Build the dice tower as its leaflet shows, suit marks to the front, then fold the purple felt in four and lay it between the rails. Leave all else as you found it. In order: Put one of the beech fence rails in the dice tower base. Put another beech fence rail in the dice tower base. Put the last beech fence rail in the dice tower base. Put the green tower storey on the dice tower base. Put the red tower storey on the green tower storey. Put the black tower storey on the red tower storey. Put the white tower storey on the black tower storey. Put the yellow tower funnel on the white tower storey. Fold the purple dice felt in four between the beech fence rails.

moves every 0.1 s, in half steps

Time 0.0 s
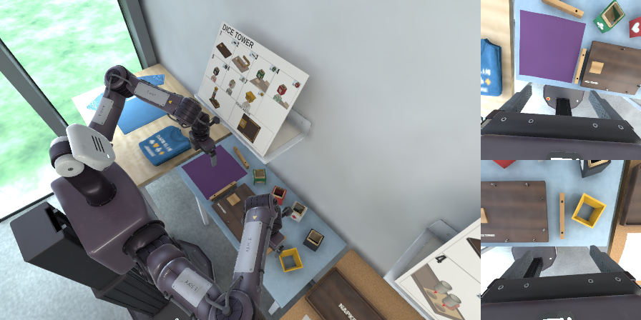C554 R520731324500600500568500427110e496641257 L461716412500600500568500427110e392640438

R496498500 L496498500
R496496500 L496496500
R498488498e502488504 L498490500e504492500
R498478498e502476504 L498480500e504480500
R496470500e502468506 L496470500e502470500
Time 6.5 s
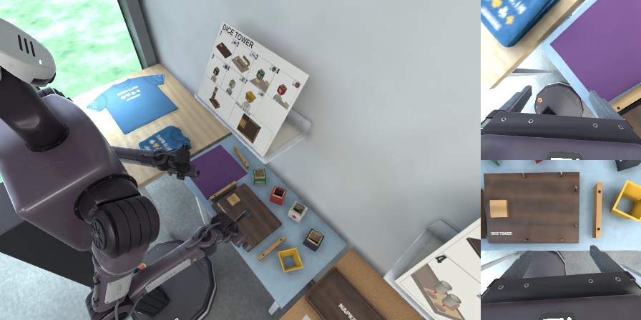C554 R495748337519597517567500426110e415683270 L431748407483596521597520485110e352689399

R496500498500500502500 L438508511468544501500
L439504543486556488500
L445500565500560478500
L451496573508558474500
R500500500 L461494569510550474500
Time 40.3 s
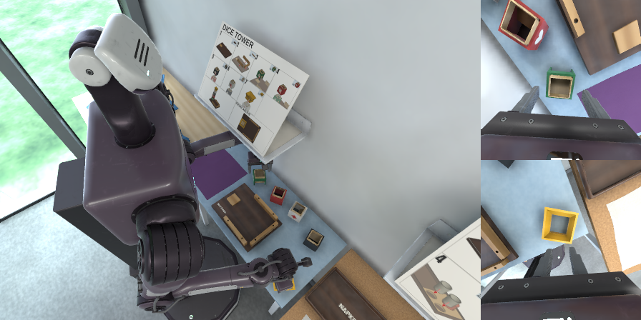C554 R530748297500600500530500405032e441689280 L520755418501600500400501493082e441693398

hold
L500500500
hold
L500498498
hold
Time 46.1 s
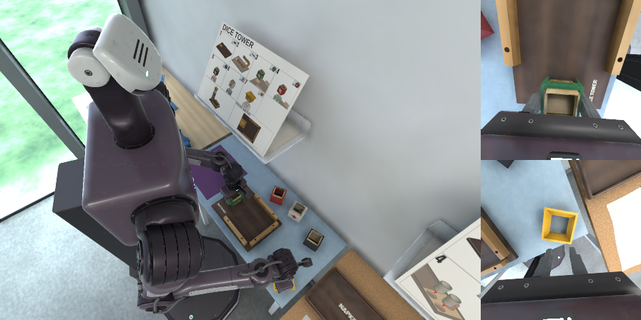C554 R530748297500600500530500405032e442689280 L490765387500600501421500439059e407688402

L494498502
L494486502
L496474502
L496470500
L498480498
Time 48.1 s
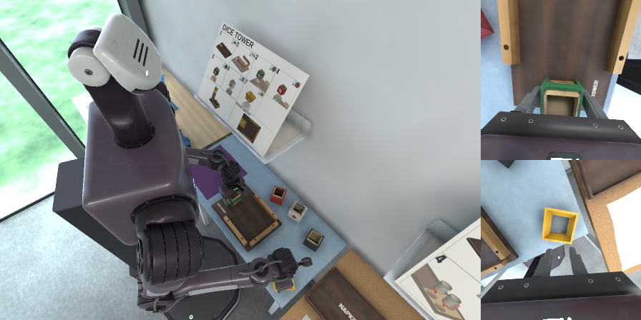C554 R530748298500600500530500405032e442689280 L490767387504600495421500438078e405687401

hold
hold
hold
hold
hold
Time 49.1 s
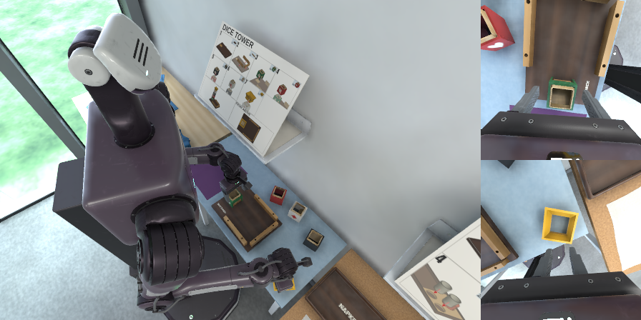C554 R530748298500600500530500405032e442689280 L494751384508599492425501433082e404687388

L583486458488474486500
L602502476486470486500
L608508502488470490500
L606508520492474494500
L603506532496476496500
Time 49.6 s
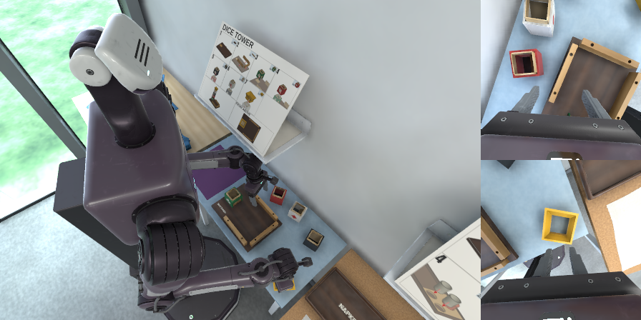C554 R530748298500600500530500405032e442689280 L523753383519597486445499416082e422692386

L597506538500478498500
L591506540502480500500
L575506537502482502500
L555508527502486500500
L528504513502492500500
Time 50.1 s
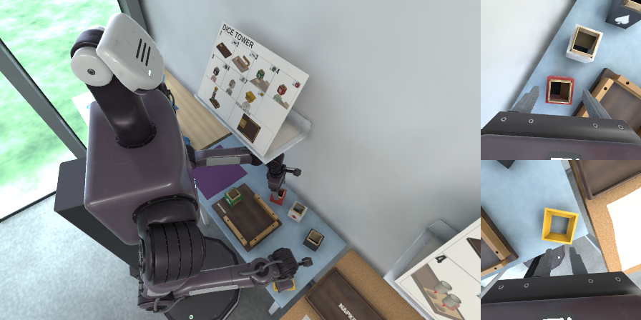C554 R530748298500600500530500405032e441689280 L544755392520598490460499408082e443693391

L506500506
L496498500500500498500
L496498500
L498502500
L500520500
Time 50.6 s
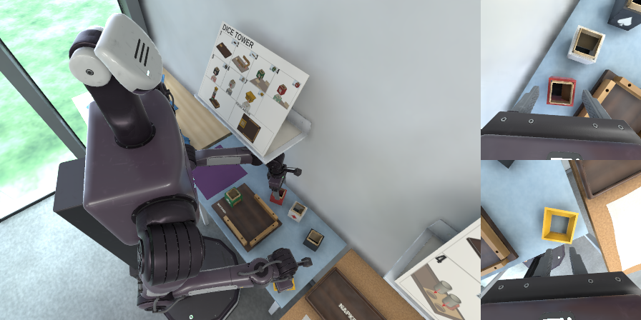C554 R530748297500600500530500405032e441689280 L544756392521597491460500408082e444692392

L498540498500502500500
L498546496500504498500
L498546496
L498542498
L498534500
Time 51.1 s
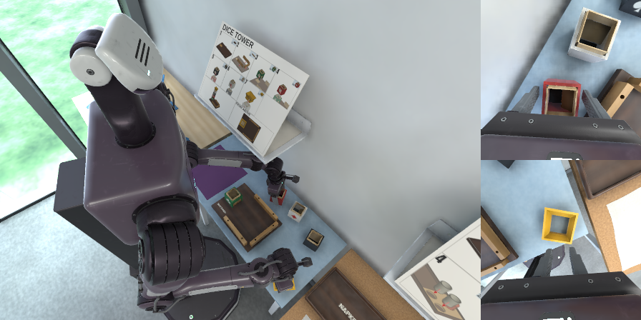C554 R530748298500600500530500405032e441689280 L544768391521597490459500409082e446692395

L498518498
hold
hold
L498498500500500500464
hold
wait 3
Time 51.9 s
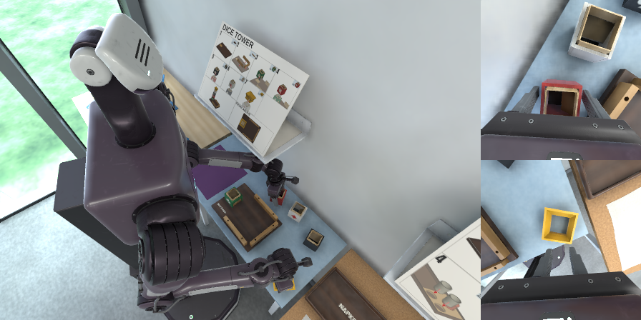C554 R530748298500600500530500405032e441689280 L544770391521597490459500409075e446692396

hold
hold
hold
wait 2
L496468500
L494438498500496500500
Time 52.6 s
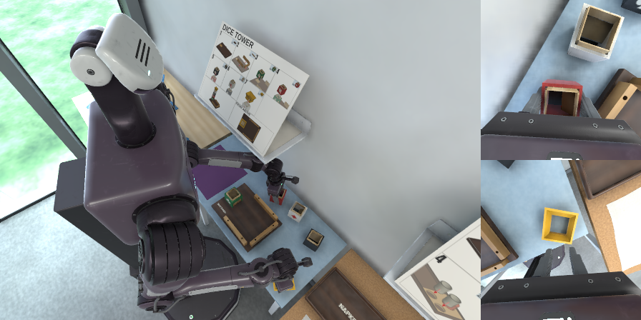C554 R530748298500600500530500405032e441689280 L544767391521597490459500409059e445692395

L480430488500482498500
L462440481500470498500
L452458475500464498500
L447476471500462498500
L443486469500462498500
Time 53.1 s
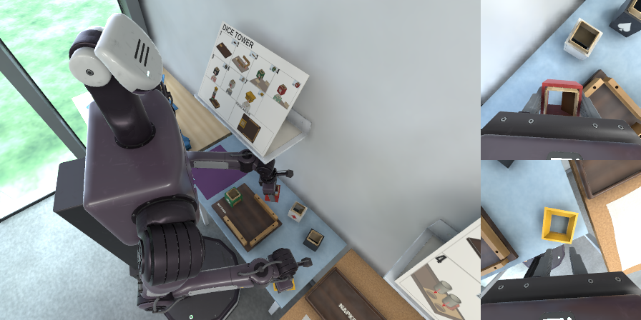C554 R530748297500600500530500405032e441689280 L534754386525597497485500401059e431693393

L443490471498462498500
L443488471498464498500
L442484475500464498500
L436478481500464498500
L432474489498464498500
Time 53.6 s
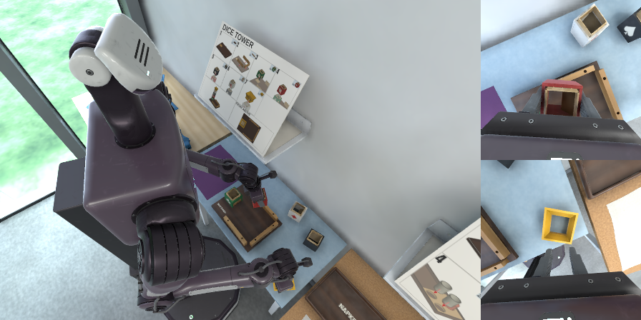C554 R530748297500600500530500405032e442689280 L518749379526596505520500402059e418690405

L428476503498462500500
L420482521498462502500
L415488538498464504500
L417494544498466506500
L435500537500470504500
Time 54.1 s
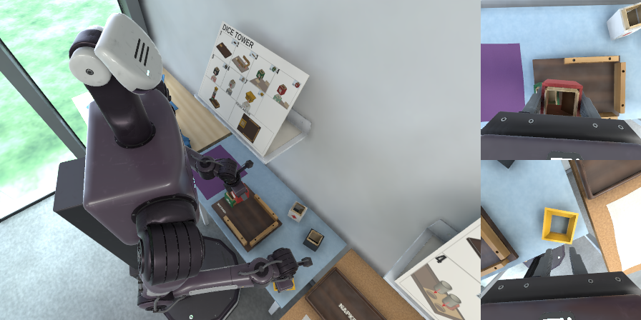C554 R530748298500600500530500405032e442689280 L496745385521597512553498415059e406682418

L456506527500478502500
L480504514500488502500
L494500502
hold
hold
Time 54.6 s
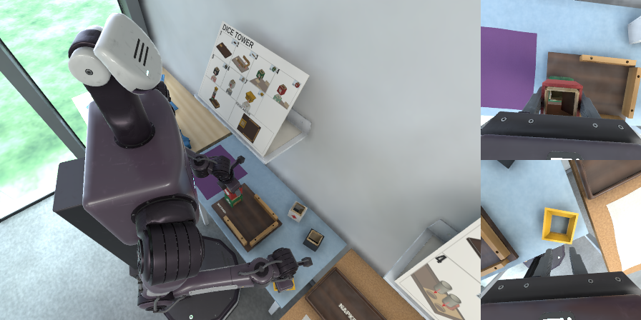C554 R530748298500600500530500405032e442689280 L491746389519597514562499422059e402680420

L500510500502500500500
L500520500
L500522500
L500516498
L498514500
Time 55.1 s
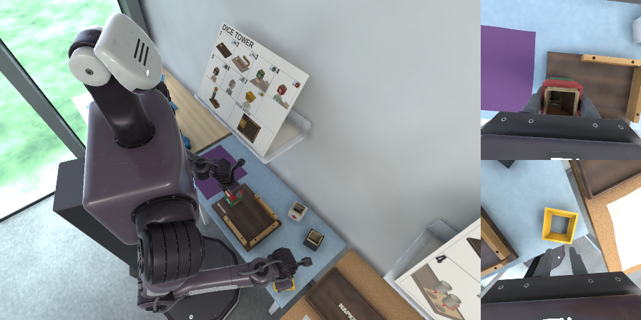C554 R530748298500600500530500405032e442689280 L491750389518597515562500422059e402681418

L498512500
L498508498
hold
hold
L498504500502500500519
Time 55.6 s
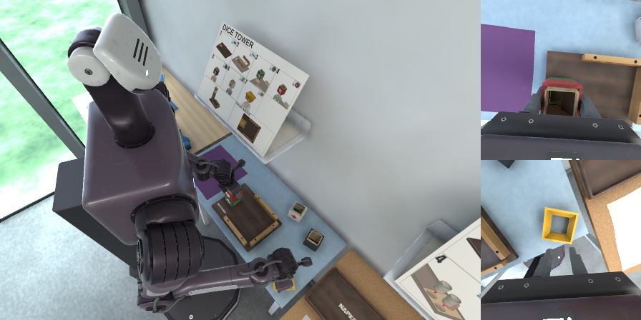C554 R530748298500600500530500405032e442689280 L491752389518597515562500422059e402681417

hold
hold
hold
hold
hold
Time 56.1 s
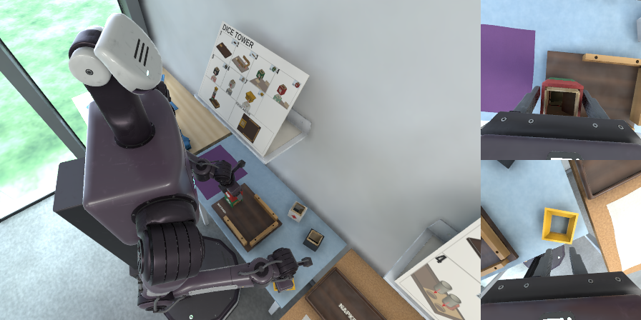C554 R530748298500600500530500405032e442689280 L491752389518597515562501422078e403681418

hold
hold
R510490510500508498540 L498470498
R524484522502518496540 L498440498500502500503
R543490537502526494540 L500420500500504498500
R559500553500532492540 L500418502502506496504
